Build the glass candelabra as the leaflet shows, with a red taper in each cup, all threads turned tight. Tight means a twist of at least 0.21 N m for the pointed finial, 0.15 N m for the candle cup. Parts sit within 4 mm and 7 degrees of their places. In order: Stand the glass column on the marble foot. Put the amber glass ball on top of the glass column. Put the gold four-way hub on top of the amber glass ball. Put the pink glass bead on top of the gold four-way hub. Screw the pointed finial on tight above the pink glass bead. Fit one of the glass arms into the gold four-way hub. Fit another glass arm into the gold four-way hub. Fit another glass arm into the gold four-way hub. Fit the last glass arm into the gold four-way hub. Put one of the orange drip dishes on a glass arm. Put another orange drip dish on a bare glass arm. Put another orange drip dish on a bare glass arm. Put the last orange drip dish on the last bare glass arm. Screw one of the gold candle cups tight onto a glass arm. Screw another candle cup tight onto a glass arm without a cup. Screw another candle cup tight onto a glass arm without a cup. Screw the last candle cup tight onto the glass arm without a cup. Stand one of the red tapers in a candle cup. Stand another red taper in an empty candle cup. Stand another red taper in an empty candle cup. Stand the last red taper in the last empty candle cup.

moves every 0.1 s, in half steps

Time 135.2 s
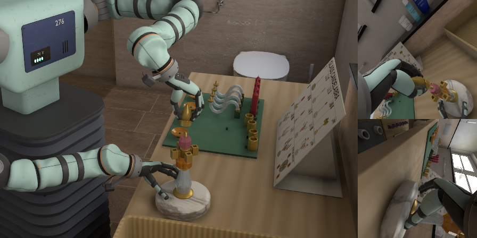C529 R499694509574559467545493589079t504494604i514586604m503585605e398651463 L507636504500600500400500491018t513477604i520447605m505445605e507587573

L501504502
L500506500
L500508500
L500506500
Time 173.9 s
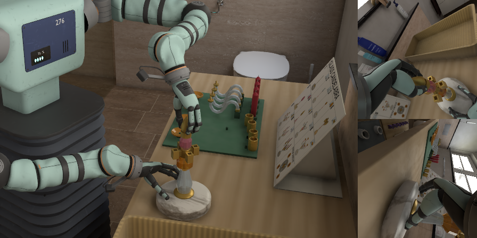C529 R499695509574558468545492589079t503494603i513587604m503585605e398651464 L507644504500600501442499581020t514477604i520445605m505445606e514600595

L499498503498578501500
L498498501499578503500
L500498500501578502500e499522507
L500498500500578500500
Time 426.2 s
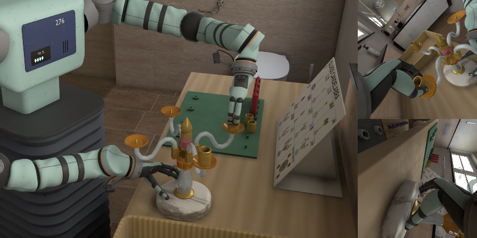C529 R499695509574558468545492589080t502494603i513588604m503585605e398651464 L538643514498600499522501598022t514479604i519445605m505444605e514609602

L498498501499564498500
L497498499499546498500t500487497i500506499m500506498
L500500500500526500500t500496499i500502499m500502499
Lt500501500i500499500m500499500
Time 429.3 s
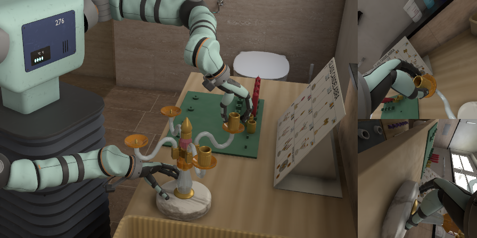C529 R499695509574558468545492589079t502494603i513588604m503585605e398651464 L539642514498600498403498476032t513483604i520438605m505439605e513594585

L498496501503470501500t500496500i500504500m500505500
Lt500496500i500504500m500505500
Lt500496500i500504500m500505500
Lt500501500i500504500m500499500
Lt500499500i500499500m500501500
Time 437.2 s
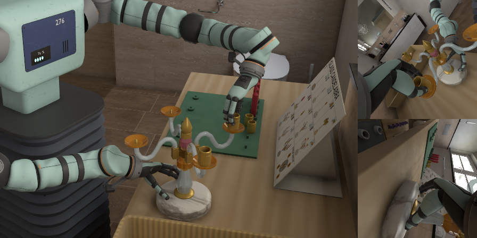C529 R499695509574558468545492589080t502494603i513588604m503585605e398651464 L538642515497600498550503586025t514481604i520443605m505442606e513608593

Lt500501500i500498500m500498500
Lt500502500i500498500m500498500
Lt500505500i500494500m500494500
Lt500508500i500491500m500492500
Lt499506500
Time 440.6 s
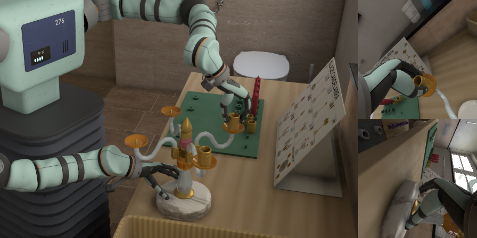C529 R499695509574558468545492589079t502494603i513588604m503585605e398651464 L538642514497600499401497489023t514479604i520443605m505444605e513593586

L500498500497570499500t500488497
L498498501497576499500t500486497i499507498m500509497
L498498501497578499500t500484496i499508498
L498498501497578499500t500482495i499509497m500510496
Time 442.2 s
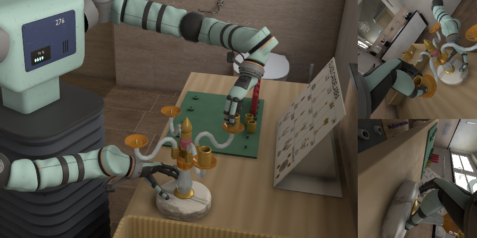C529 R499695509574558468545492589080t502494603i513588604m503585605e398651464 L538642514497600498549503587023t513480604i520444605m505444606e513607594

Lt500501500i500499500m500499500
Lt500501500i499498500
Lt500502500i499498500m500498500
Lt500502500i500497500m500498500
Lt500505500i500495500m500493500
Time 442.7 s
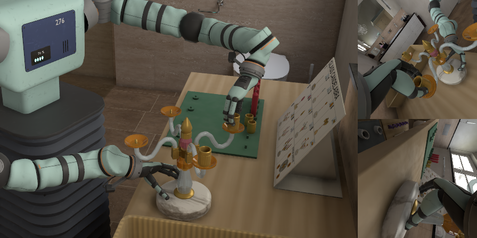C529 R499695509574558468545492589080t502494603i513588604m503585605e398651464 L538642514497600498551503586028t513482604i519441605m505442606e513607593

Lt500508500i500491500m500490499
Lt500506500i500493500
Lm501496500
hold
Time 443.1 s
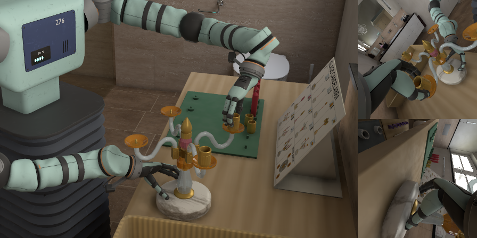C529 R499695509574558468545492589080t502494603i513588604m503585605e398651464 L538642514497600499551503586043t513489604i519433605m505432605e513607593

hold
L500498500501486502500
L500498500503470501500
L501498502503444501500
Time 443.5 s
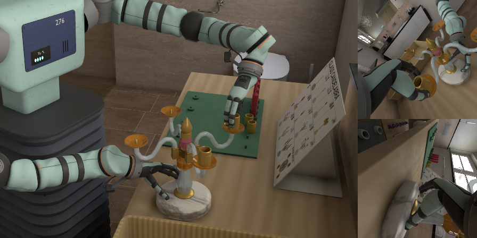C529 R499695509574558468545492589080t502494603i513588604m503585605e398651464 L538642514497600500536501593044t513489604i520433605m506432606e514607596

L501498502503420501500
L498498501503410501500
L497498499503408501500
L499498498500408500500
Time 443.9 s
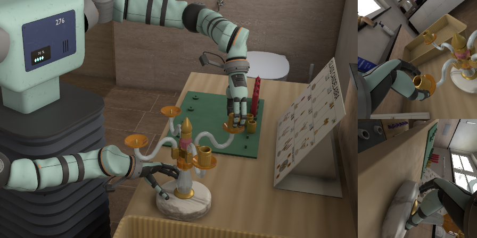C529 R499695509574558468545492589080t502494603i513588604m503585605e398651464 L538642515497600500469499595044t513489604i520433605m506432606e515604607

L499498498500408500500
L499498498501408502500
L502498499503408501500
L501498497504408500500
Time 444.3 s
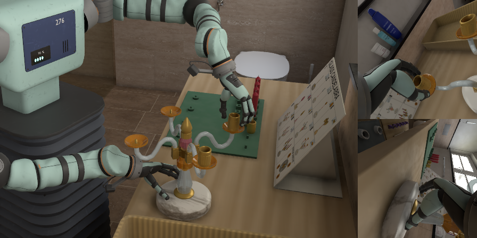C529 R499695509574558468545492589080t502494603i513588604m503585605e398651464 L538643514497600499415498553044t513489604i520433605m506432606e516598604

L499498498504408500500t500496500i500502500m500504500
L500498500504408500500t500494500i500505500m500506500
L501496502504410500500
L500496500504424500500t499495500i500505500m500506500
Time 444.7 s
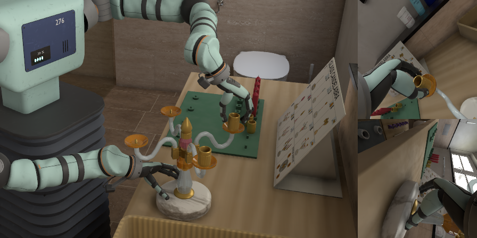C529 R499695509574558468545492589080t502494603i513588604m503585605e398651464 L538642514497600498401497488034t513484605i520437605m506438606e514593589

L500496500504444500500t499496500i500505500m500506500
L500498500503470501500t500496500m500506500
Lt500496500i500504500m500506500
Lt500501500i500505500m500501499
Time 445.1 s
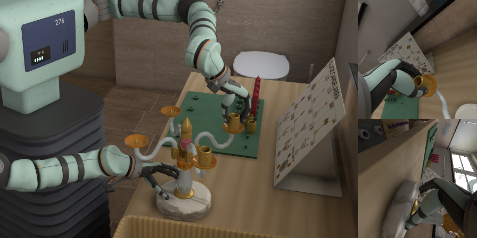C529 R499695509574558468545492589080t502494603i513588604m503585605e398651464 L538642514497600499405497469026t513481605i520442605m506443606e511590582

Lt500501500
hold
L498498501500504500500t501491499m499505499
L498498501500520500500t501486497i500504498m499508498
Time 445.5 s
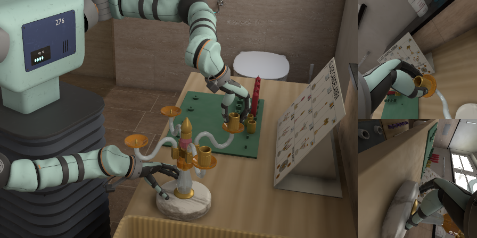C529 R499695509574558468545492589080t502494603i513588604m503585605e398651464 L538642514497600499404497472024t513481605i520444606m505443605e511590582

L498498501498538501500t501486497i499505498
L498498501497556499500t500487497i499507498m500508497
L500500500497570499500t500486496m500509497
L500498500497578499500t500484496i499508498m500510497
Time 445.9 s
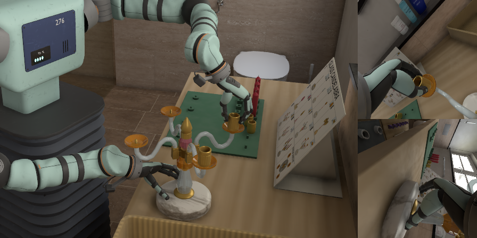C529 R499695509574558468545492589080t502494603i513588604m503585605e398651464 L538642514497600499402497518023t513479604i520444605m505444605e514594592

L498498501497578499500t500482495i499509498m500511496
L498498501497578499500
L498498501496578502500
L500500500496578502500
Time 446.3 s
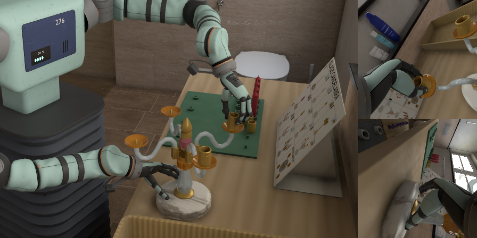C529 R499695509574558468545492589080t502494603i513588604m503585605e398651464 L538642514497600500428498570022t513480605i520445605m506444605e516599604

L500500500497578499500
L498498501497578499500
L498498501496578502500
L500498500498578501500
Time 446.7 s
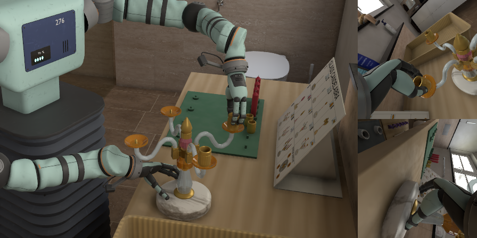C529 R499695509574558468545492589080t502494603i513588604m503585605e398651464 L538642515497600500480500598023t513480605i520445605m506444605e515603608

L500498500497578499500
L500498500497578499500
L501498502497576499500
L500498500497564499500
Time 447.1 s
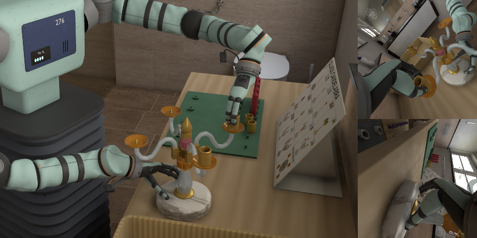C529 R499695509574558468545492589080t502494603i513588604m503585605e398651464 L538642515497600499537502593023t513480605i520445605m506444605e514607599

L500498500499546498500t500486496i499506498m499508497
L498498501502526499500t500495499i500502499m500503499
Lt500501500i500499500m500499500
Lt500501500i500499500
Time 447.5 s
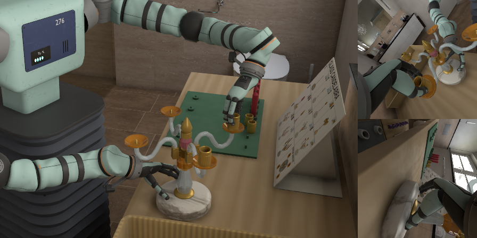C529 R499695509574558468545492589080t502494603i513588604m503585605e398651464 L538642515497600499551502586026t513482605i520443605m506443606e513606593

Lt500501500i500498500m500498500
Lt500502500i500498500m500498500
L500498500t500505500i500494500m500493500
Lt500508500i500491500m500491500
Lt500506500i500492500
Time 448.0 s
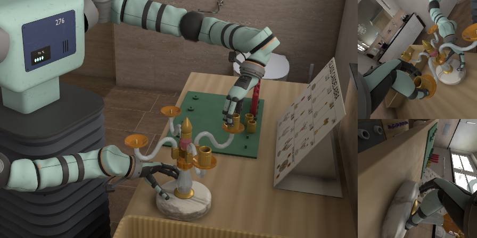C529 R499695509574558468545492589080t502494603i513588604m503585605e398651464 L538642515497600500551502586039t513487605i520436605m506435606e513606593

Lt500503500
hold
hold
hold
L500498500497486499500
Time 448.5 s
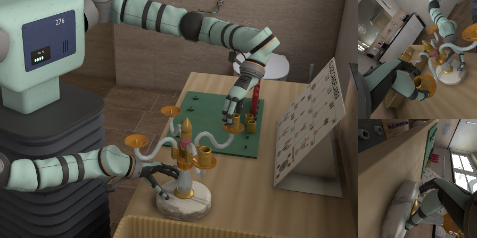C529 R499695509574558468545492589080t502494603i513588604m503585605e398651464 L538642514497600499550502587044t513489605i520433605m506433606e513606593

L501500502497470499500
L501500502500444500500
L500498500503420501500
L498496501501410502500
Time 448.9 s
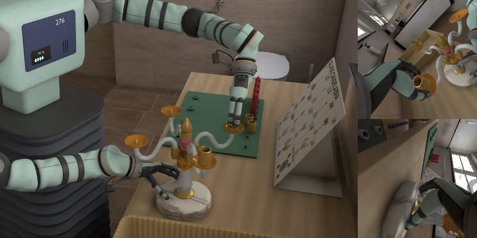C529 R499695509574558468545492589080t502494603i513588604m503585605e398651464 L538643515498600499504501600044t513489605i520433605m506433606e515606603

L498498501501408502500
L499498498501408502500
L499496498501408502500
L499498498501408502500
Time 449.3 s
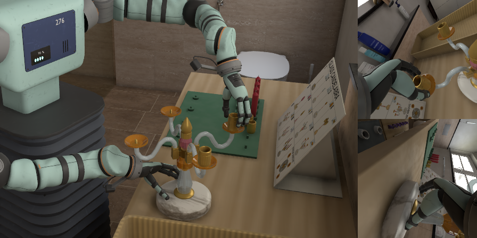C529 R499695509574558468545492589080t502494603i513588604m503585605e398651464 L538643515497600499438499579044t513489605i520433605m506433606e516600608

L501498497501408502500
L502498499503408501500
L500498500504408503500t500496500i500503500m500504500
L500498500504408503500t500494500i500505500m500506500
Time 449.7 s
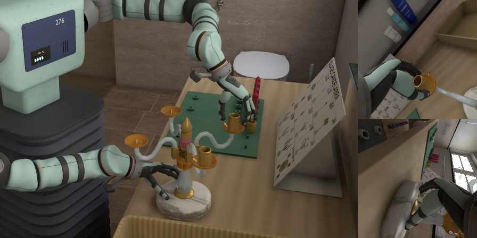C529 R499695509574558468545492589080t502494603i513588604m503585605e398651464 L538643515496600497402497521040t513487605i520434605m506434606e515595598

L500496500504410500500t500494500i500505500
L500496500504424500500t500495500i500505500m500506500
L499496498504444500500t500495500i500505500m500506500
L500498500503470501500t500495500i500505500m500506500
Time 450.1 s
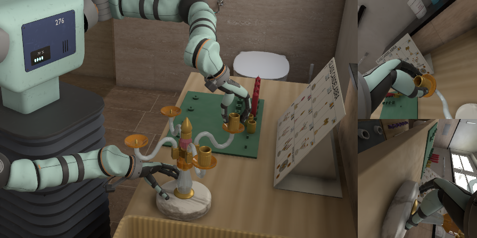C529 R499695509574558468545492589079t502494603i513588604m503585605e398651464 L538642514498600498404497471028t513481605i520441605m506442606e512591584

L500498500t500495500i500505500m500506500
Lt500500499i500505500m500501499
Lt500497499i500501500m500503499
L498498501500502500500t500490498i500503499m499505498
